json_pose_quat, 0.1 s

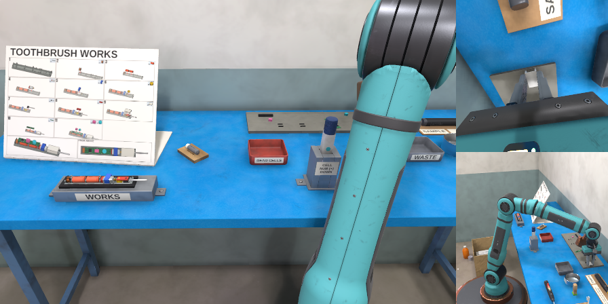R 663 -338 29, 0 0 -100, -100 -4 0, 21. Camera -250 168 460, 85 1 -53, 1 -100 0
{"arm": {"position": [0.663, -0.338, 0.029], "rotation": [0.003, -0.721, 0.693, 0.000], "gripper": 0.021}}

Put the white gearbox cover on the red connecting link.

{"arm": {"position": [0.659, -0.332, 0.056], "gripper": 0.000}}
